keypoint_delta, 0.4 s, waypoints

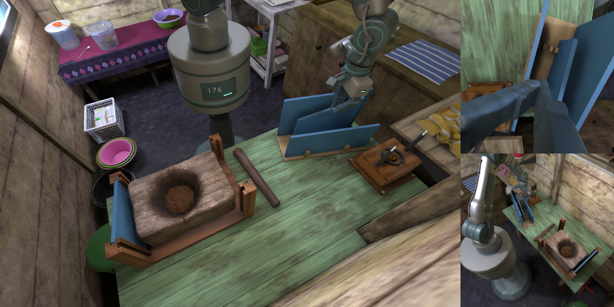R 320 502 501, 0 100 0, -12 0 99, 0. Base. Camera 1504, -5 83 56, 100 6 0

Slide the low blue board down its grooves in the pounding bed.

R509514497502500473495500529 B500500500
